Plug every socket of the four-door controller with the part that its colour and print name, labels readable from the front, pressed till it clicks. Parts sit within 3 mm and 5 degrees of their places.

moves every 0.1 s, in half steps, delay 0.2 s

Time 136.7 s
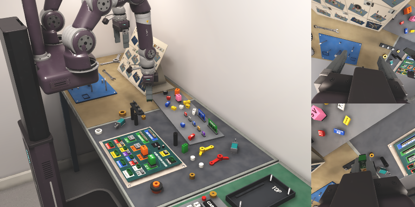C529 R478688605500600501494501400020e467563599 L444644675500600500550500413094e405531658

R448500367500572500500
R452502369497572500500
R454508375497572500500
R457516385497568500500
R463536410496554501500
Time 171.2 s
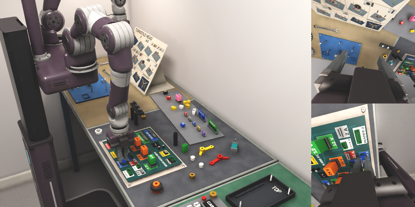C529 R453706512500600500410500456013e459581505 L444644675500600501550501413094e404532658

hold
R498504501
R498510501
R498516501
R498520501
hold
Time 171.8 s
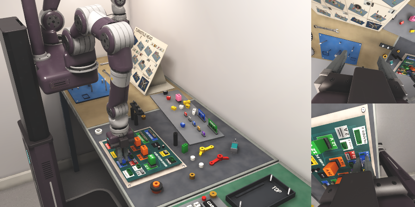C529 R453706512501600500410501456013e459581505 L444644675500600500550500413094e405532658

hold
R497512500
R497504500
R498500501
R498496501
hold
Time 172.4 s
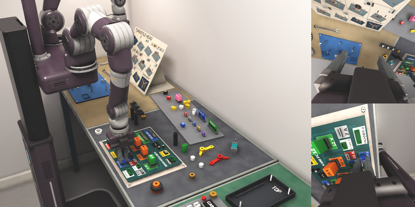C529 R453707512500600500410500456013e459581505 L444644675500600501550501413094e404532658

R497494500
hold
hold
R497496500500500500511
R497498500
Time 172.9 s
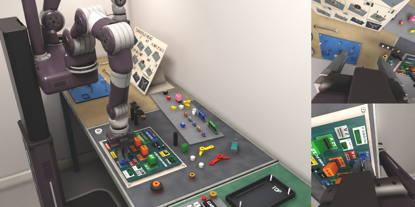C529 R453707512500600500410500456013e459581505 L444644675500600501550501413094e404532658

hold
R500498503
R501484504
R504468509500502500503
R520450527500506500500
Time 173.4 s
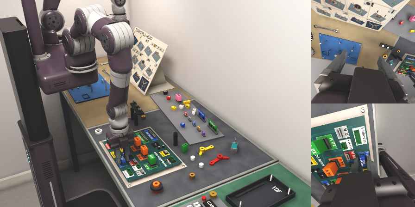C529 R453706512500600500410500456024e459580505 L444644675500600501550501413094e404532658

R542440549500512500500
R562452573500516500500
R577472592500520500500
R584490602500522500500
R585498604502522499500
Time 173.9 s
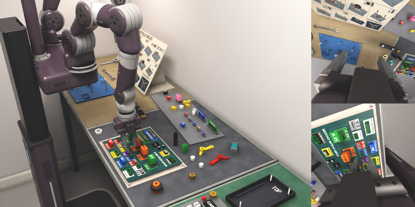C529 R462695522500600500407500464027e468569518 L444644675500600501550501413094e404532658

R587500602503520498500
R588498604503520498500
R585498604502522499500
R585500604502522499500
R587500602502520499500e509516586 Le502500503
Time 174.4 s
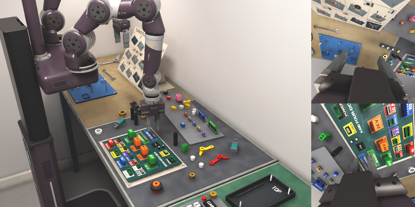C529 R488693552500600500401500485027e484567556 L444644675500600501550501413094e404532658

R591498604500520500500
R589498606502522499500
R587500607502522499500
R587500607502522499500
R583500600503520498500
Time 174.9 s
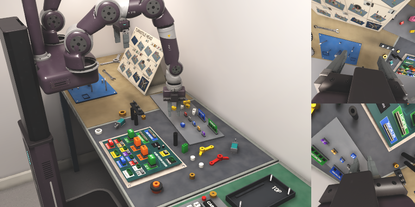C529 R510693577499600499400499503027e486572574 L444644675500600501550501413094e404532658

R574500589503518498500
R560500573502516499500
R539508548502512499500
R519518526502506499500
R506522508
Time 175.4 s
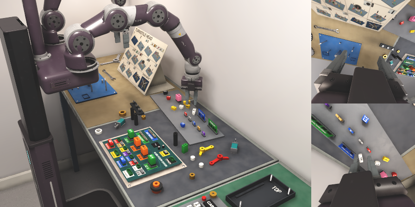C529 R532693603499600499402500522027e488587588 L444644675500600501550501413094e404532658

R501520502
R497512500
R497504500
hold
hold
